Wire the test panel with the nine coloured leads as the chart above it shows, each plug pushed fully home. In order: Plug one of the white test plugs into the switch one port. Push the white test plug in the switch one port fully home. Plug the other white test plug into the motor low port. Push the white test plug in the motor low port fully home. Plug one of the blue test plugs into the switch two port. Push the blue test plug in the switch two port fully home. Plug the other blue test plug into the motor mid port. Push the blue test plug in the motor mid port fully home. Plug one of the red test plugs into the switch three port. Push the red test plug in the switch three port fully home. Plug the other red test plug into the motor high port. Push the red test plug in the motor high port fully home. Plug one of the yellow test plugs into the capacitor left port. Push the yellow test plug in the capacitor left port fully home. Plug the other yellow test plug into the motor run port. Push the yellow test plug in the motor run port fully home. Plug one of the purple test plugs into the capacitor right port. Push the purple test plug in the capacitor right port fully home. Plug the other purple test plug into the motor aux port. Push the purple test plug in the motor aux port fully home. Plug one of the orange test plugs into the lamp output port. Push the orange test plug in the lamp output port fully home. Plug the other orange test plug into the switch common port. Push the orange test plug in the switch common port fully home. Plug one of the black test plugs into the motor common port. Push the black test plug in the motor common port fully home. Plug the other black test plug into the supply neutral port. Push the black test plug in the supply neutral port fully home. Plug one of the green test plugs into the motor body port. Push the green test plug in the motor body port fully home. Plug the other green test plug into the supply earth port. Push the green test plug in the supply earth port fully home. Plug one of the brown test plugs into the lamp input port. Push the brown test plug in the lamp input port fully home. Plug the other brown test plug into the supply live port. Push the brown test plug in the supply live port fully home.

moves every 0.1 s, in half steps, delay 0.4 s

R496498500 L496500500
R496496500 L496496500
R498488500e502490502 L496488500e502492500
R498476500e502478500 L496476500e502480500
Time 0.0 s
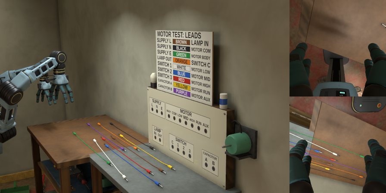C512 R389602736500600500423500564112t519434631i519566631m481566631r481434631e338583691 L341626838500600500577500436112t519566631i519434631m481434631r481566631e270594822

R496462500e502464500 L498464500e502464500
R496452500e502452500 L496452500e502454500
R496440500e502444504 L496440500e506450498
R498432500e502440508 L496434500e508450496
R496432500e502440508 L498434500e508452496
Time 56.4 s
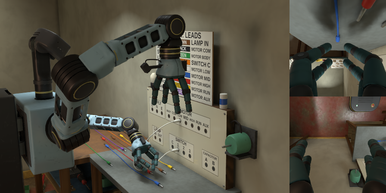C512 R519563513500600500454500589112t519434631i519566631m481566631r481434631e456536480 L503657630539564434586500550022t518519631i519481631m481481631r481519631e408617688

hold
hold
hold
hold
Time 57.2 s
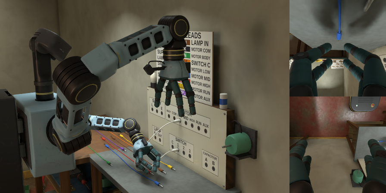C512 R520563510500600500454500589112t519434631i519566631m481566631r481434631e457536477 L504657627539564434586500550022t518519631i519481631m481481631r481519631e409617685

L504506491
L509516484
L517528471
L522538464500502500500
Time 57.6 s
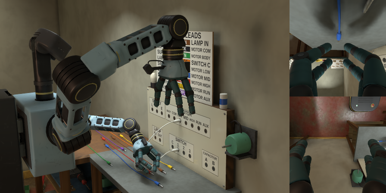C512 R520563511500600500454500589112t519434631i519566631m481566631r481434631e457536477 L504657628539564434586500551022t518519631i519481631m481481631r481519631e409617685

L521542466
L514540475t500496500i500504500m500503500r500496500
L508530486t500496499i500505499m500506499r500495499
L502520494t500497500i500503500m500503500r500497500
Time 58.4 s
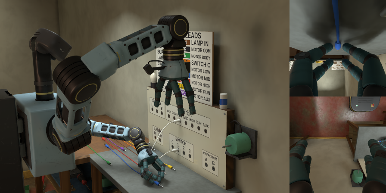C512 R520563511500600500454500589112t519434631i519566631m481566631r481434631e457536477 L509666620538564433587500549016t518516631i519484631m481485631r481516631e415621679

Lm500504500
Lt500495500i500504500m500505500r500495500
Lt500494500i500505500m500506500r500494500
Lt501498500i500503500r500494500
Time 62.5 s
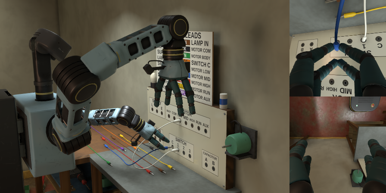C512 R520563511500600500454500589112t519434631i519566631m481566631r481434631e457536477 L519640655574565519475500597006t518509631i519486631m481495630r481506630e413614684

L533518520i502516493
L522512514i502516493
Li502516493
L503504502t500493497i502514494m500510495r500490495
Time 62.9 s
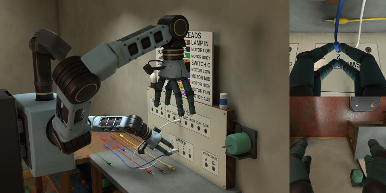C512 R520563511500600500454500589112t519434631i519566631m481566631r481434631e457536477 L525650662569565532457500590006t518509631i519486631m481495630r481506630e418619679

Lt500495499i502509497m500505498r500495498
Lt500496499i502508497m500504498r500496498
Li502508497
Li502508497
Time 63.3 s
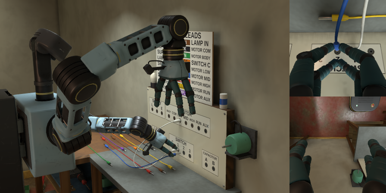C512 R520563511500600500454500589112t519434631i519566631m481566631r481434631e457536477 L529652664569565533457500590006t518509631i519486631m481495630r481506630e421619677

L499498502500498500500i502508497
L505498504500496500500i502508497
L512496507499492502500i502508497
L517496511i502508497
L520498510i502508497
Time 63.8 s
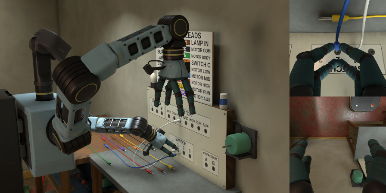C512 R520563511500600500454500589112t519434631i519566631m481566631r481434631e457536477 L529652664569565533457500590007t518510632i519486631m481494630r481507630e421619677

L519498512i502508497
L519498512501500498500i502508497
L513498510503500492500i502508497
L506500505507500488500t500496499i502506498m500503499r500496499
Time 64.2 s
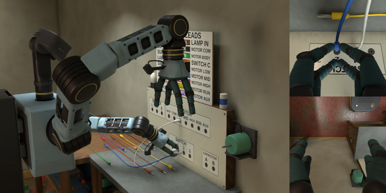C512 R520563511500600500454500589112t519434631i519566631m481566631r481434631e457536477 L531652665567566535454500589007t518510632i519486631m481494630r481507630e424619676

L502500501507500488500t500499500i501502500m500501500r500499500
Lt500501500i500499500m500499500r500501500
L500498500501500496500t500503500i500496500m500497500r500503500
Lt500505500i500494500m500495500r500505500
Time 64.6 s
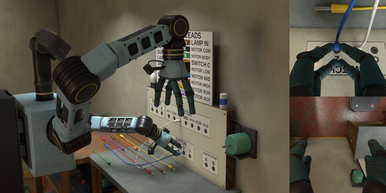C512 R520563511500600500454500589112t519434631i519566631m481566631r481434631e457536477 L534652667567565535454500589007t518510632i519486631m481494630r481507630e426619675

Lt500510499i500491500m500490500r500510500
Lt500507499i500496500m500490500
Li500501500r500507500
Li500502500
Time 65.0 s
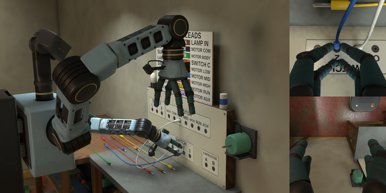C512 R520563511500600500454500589112t519434631i519566631m481566631r481434631e457536477 L535652667571560537453500589010t518511632i519485631m481493631r481508631e425620674

hold
hold
L498500499
hold
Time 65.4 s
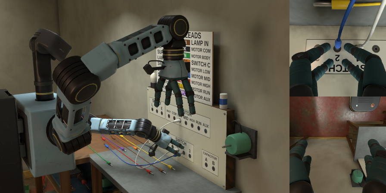C512 R520563511500600500454500589112t519434631i519566631m481566631r481434631e457536477 L535652667571560537454500589024t518519631i519479631m481483631r481517631e425620674

L495500496503500492500
L491502496509500484500
L486506495513500477500
L482510494515500471500
L482508494515502471500
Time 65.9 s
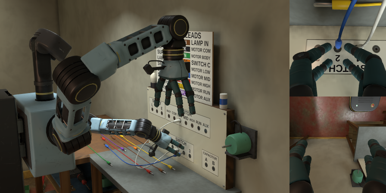C512 R520563511500600500454500589112t519434631i519566631m481566631r481434631e457536477 L535652666571560537454500589023t518520631i519481631m481481631r481519631e425620674

L482506494513502473500
L488502493509502482500
hold
hold
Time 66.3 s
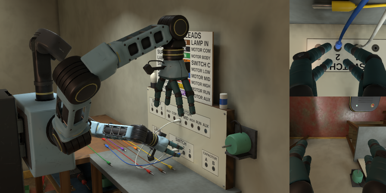C512 R520563511500600500454500589112t519434631i519566631m481566631r481434631e457536477 L534653666578548541453500589023t518520631i519481631m481481631r481519631e422623675

hold
hold
L492504501503500492500t500496500i500505500m500504500r500496500
L486506502508500486500
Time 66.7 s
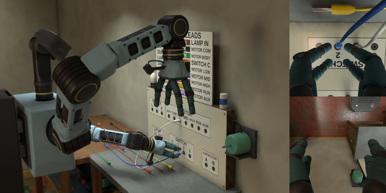C512 R520563511500600500454500589112t519434631i519566631m481566631r481434631e457536477 L532653665582538542454500589023t518520631i519481631m481481631r481519631e418626674

L484508501509500482500t500496500i500505500r500496500
L488504499509500482500t500496500i500505500m500504500r500496500
L492502497507500485500t500496500i500505500r500496500
L495500496507500488500t500496500i500505500m500504500r500496500
L496500499506500489500t500495500i500505500m500504500r500496500
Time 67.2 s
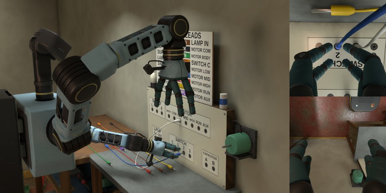C512 R520563511500600500454500589112t519434631i519566631m481566631r481434631e457536477 L531653665583534543454500589017t518517631i519484631m481484631r481517631e417627674

Lt500495500i500506499r500496500
Lt500501500i500500499m500504500r500496500
Li500500499m500504500r500496500
L499500502501500498500r500496500
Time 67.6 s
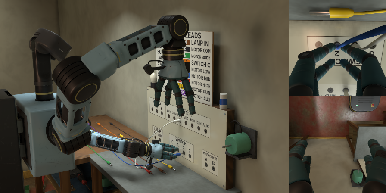C512 R520563511500600500454500589112t519434631i519566631m481566631r481434631e457536477 L530654665586525544454500589007t518512631i519489631m481487631r481512631e415629673

Lm500504501
Lt500494498i500509497m500506497r500493497
L497498500t500484493i500523488m500521488r500479488
Lt500476487i500534477m500532476r500468476
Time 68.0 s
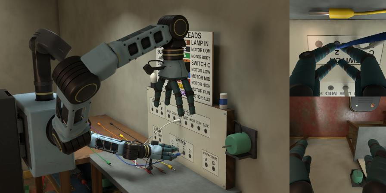C512 R520563511500600500454500589112t519434631i519566631m481566631r481434631e457536477 L530654665587521545454500589007t518512631i519489631m481492631r481508631e414630673

Lt500475484i500536473m500534473r500465472
L497496500t500476485r500466473
L498492499m500533474
L503490500
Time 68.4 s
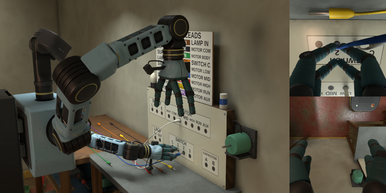C512 R520563511500600500454500589112t519434631i519566631m481566631r481434631e457536477 L530654664587521545454500589003t518510631i519491631m481494630r481506631e414630673

L504492501
L508494503
L511496506
L514496508
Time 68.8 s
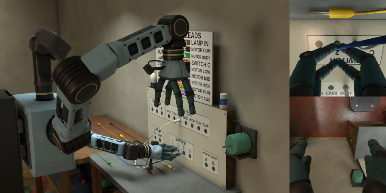C512 R520563511500600500454500589112t519434631i519566631m481566631r481434631e457536477 L530654664587521545454500589001t518509630i519492630m481495630r481505630e414630673

L517498511e516490499
L517500511
L517498511
L519498512
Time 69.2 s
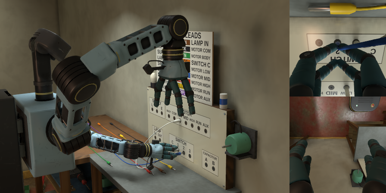C512 R519563511500600500454500589112t519434631i519566631m481566631r481434631e457536477 L531653664587521545454499589001t518509630i519492630m481495630r481505630e415630673

L522498514
L525500517
L522500514
L517498511
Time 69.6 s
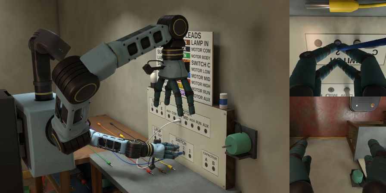C512 R519563511500600500454500589112t519434631i519566631m481566631r481434631e457536477 L533652665587521545454500589001t518509630i519492630m481495630r481505630e417629673

hold
L511498508t500479488i500532478m500530478r500470477
L502500504t500490495i500517490m500514490r500485490
L496500502t500504500i500497499m500494499r500506499
